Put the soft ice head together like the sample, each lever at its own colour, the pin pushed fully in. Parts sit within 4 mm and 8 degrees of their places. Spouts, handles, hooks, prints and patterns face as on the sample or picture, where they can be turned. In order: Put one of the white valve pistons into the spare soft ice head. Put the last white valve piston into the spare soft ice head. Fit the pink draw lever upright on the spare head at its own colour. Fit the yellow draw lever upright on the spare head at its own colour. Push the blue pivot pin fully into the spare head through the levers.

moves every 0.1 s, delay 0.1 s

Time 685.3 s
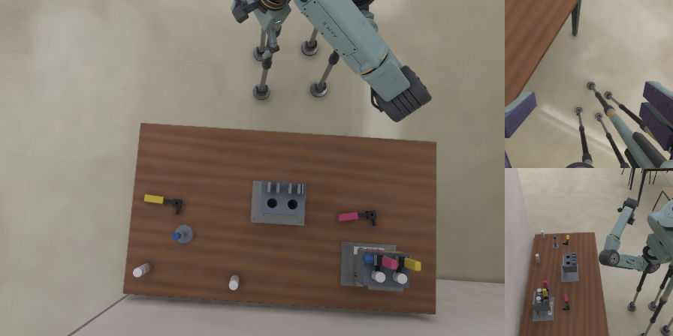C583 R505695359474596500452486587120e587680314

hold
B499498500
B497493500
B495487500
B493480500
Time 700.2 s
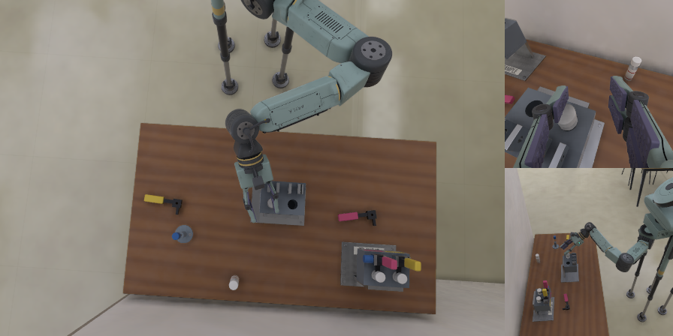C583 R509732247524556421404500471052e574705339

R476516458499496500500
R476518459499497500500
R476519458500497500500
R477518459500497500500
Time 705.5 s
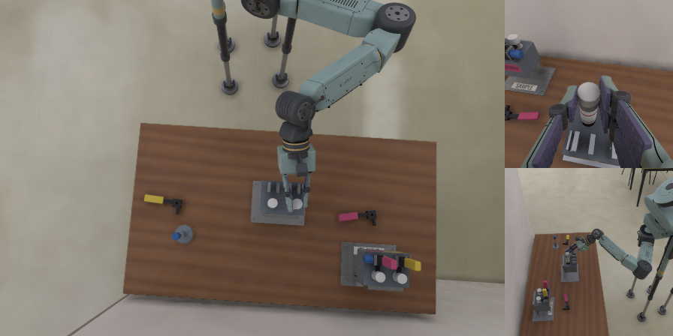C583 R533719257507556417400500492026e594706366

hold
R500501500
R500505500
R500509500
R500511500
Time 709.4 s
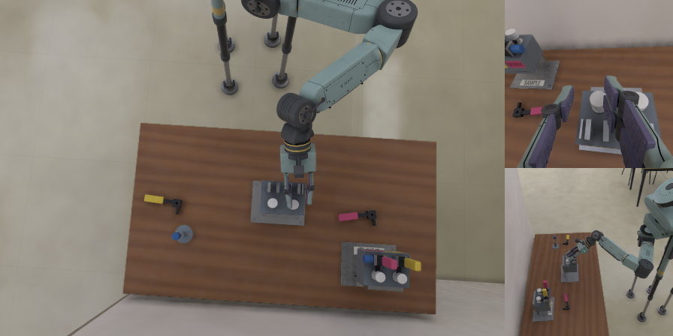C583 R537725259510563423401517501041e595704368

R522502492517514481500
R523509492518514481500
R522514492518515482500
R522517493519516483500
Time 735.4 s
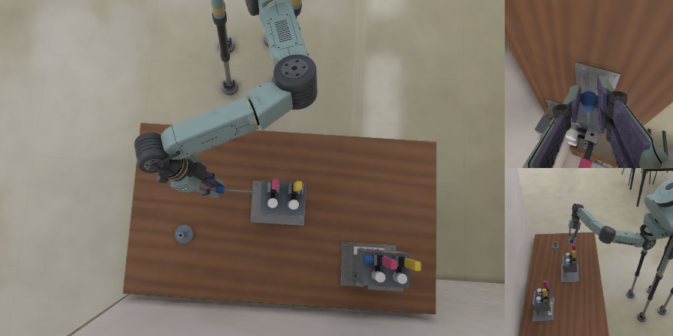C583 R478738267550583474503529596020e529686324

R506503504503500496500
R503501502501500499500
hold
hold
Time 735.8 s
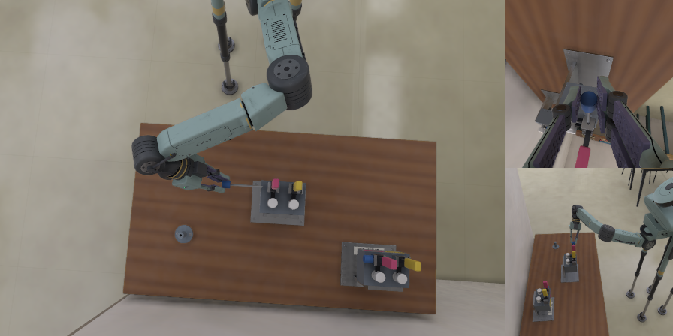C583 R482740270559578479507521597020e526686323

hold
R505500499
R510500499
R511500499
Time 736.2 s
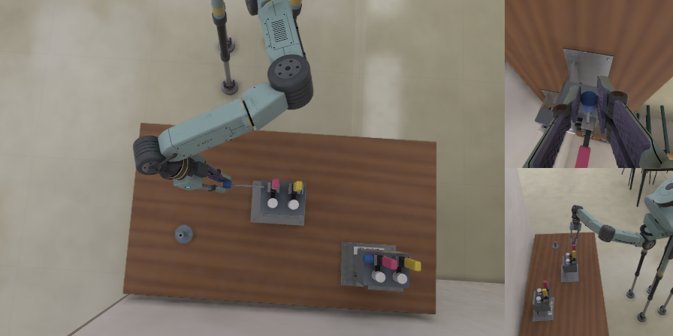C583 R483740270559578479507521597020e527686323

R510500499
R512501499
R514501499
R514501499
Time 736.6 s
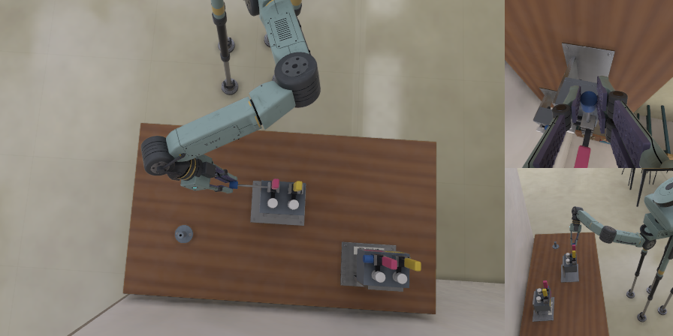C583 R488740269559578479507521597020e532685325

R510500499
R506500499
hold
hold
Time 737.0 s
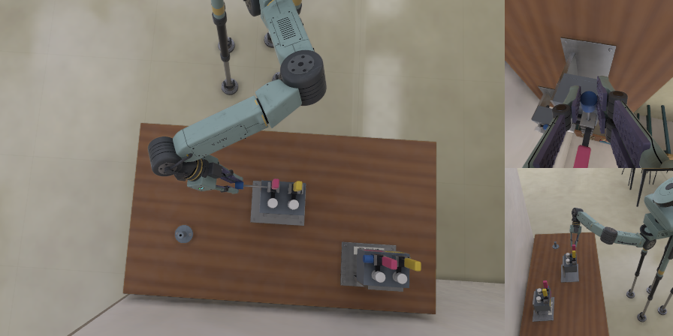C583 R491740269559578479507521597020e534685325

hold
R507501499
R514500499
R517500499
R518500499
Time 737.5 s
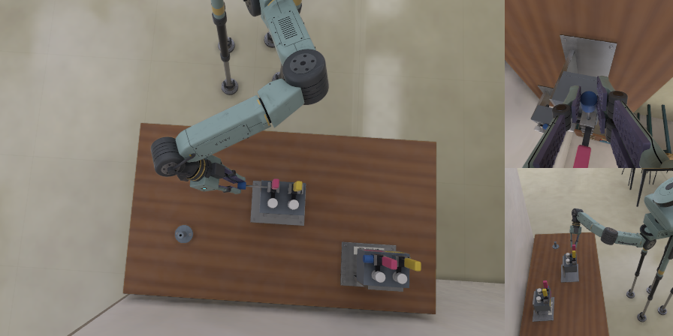C583 R493740269559578479507521597020e536685326

R517501499
R517501499
R517501499
R517500498
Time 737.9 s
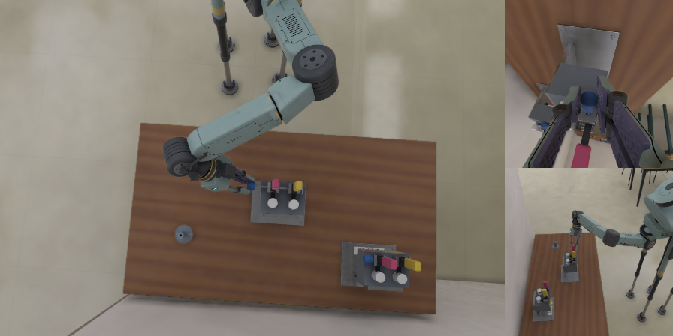C583 R501740269559578479507521597020e543684329

R517500498
R516501499
R513501499
R510501499
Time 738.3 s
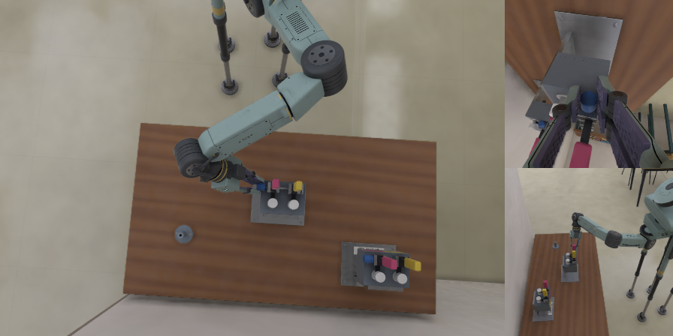C583 R507740268559578479507521597020e547683331

hold
R505501499500499499500
hold
hold
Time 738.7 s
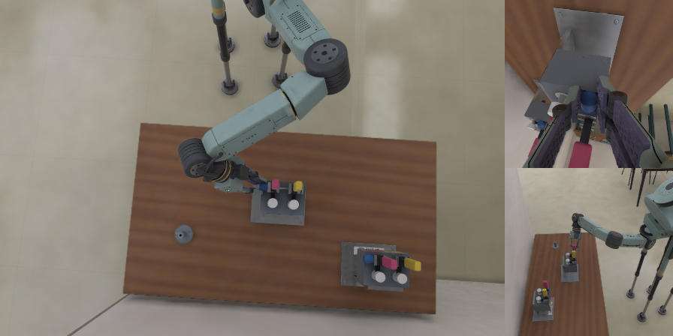C583 R508740268558579479507521598020e547683331

R502501500
R501501500500500499512
R500500500
hold
hold
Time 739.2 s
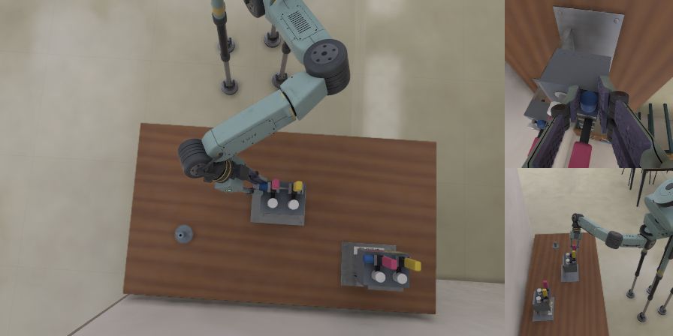C583 R508740268559578479507521597029e547683331

R499499500
R496494501
R491489503500500500528
R485487507
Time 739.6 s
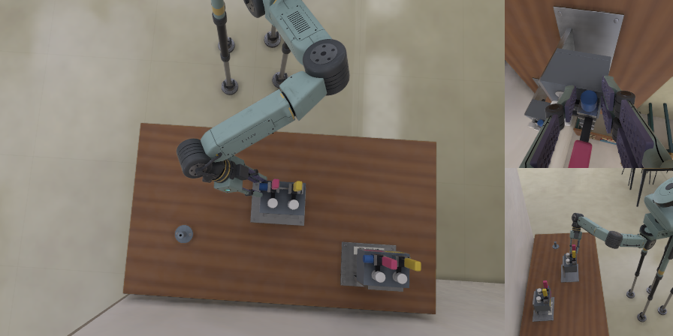C583 R507738268559578479507521598032e546682331

R481490511
R478499517501501500500
R476508522501502500500
R475514524502502501500
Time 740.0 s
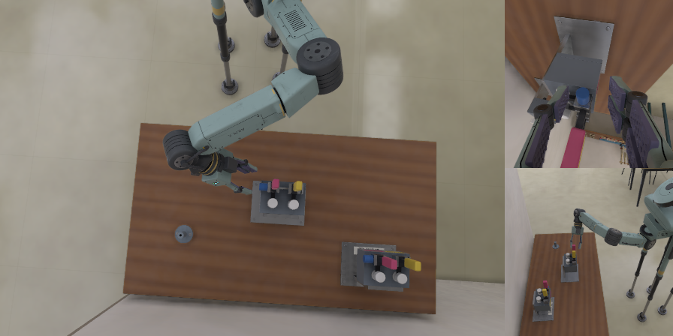C583 R498736275559578479508521598059e541681330

R476515524502502501500
R482513520
R488510514501501500500
R494505507
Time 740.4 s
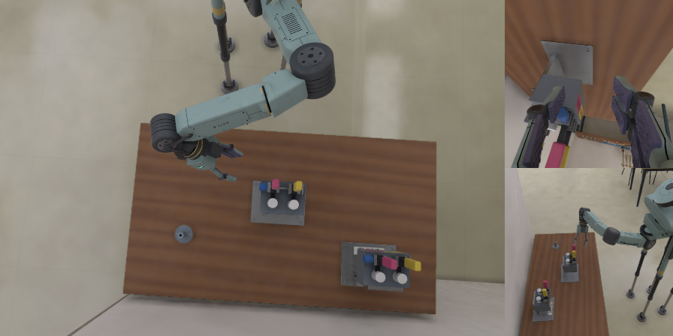C583 R489742284558579478510519598060e538682328

hold
R500500500
hold
hold
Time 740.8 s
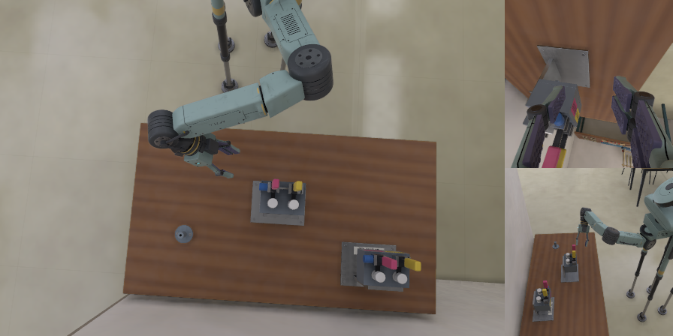C583 R488742285557579479511519598060e538683327

hold
hold
hold
hold
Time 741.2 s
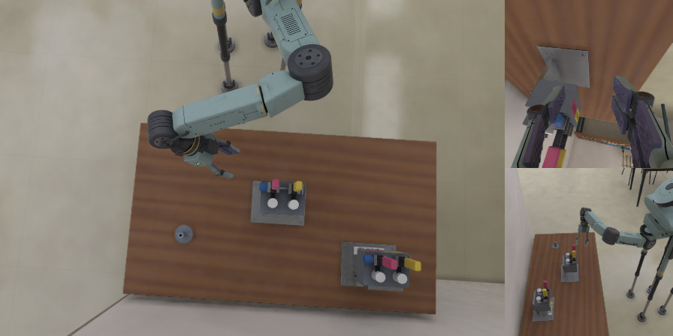C583 R488742285557579479511518598060e538683327

hold
hold
hold
hold
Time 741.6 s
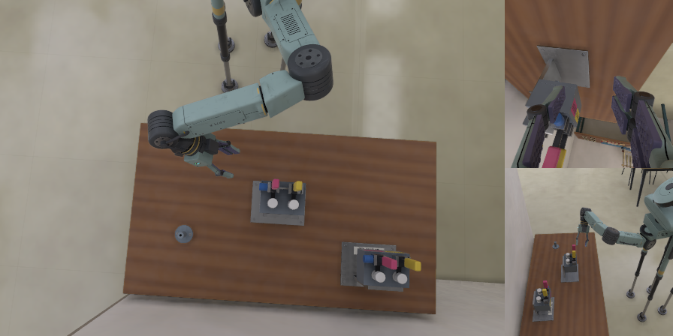C583 R488742285557579479511518598060e538683327

done
